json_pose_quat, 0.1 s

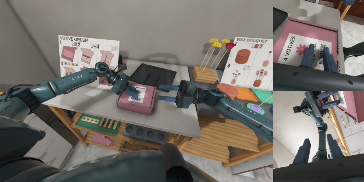R 436 5 165, -18 98 3, -26 -1 -97, 40. L 475 127 83, 0 -82 -57, -100 -1 1, 22. Base. Head 16 44. Camera 108 22 478, 69 19 -70, 27 -96 0
{"right": {"position": [0.436, 0.005, 0.165], "rotation": [0.702, -0.695, 0.026, 0.156], "gripper": 0.040}, "left": {"position": [0.475, 0.127, 0.083], "rotation": [0.329, 0.631, -0.623, 0.325], "gripper": 0.022}, "base": [0.000, 0.000, 0.000], "head": [0.272, 0.772]}

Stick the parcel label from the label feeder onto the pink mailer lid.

{"right": {"position": [0.437, 0.005, 0.165], "rotation": [0.702, -0.694, 0.025, 0.156]}, "left": {"position": [0.463, 0.127, 0.082], "rotation": [0.329, 0.631, -0.623, 0.323]}, "head": [0.270, 0.773]}
